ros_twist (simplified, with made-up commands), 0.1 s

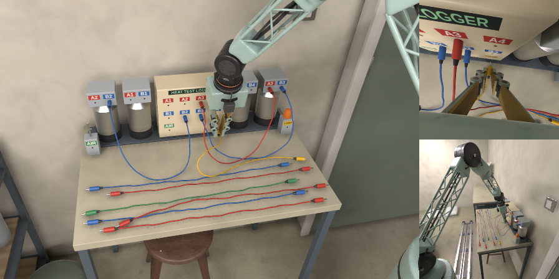R 484 -676 61, 0 -27 -96, -100 1 0, 12. Base. Camera 772 299 847, -20 -75 -63, -97 22 4

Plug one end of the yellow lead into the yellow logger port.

twist: {linear: {x: -0.001, y: -0.006, z: 0.002}, angular: {x: 0.00, y: 0.00, z: 0.00}}
gripper: {position: 0.000}
cmd_vel: {linear: {x: 0.000, y: 0.000}, angular: {z: 0.00}}
